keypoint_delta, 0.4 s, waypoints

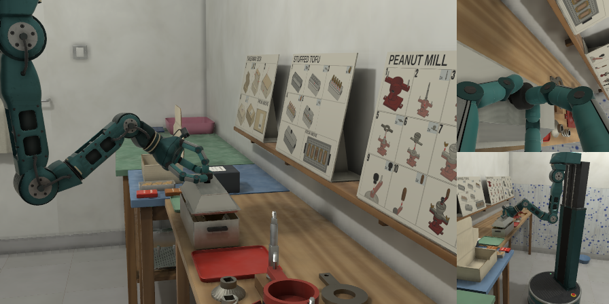R -57 295 1274, 88 38 -28, -8 -47 -88, 15, tips 0 -22 153, 0 0 142, -21 12 153. Base. Camera 1259, 0 19 98, 100 0 0

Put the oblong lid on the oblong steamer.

R501515500496498490499512515t500524488i495498496m529482482 B500500500
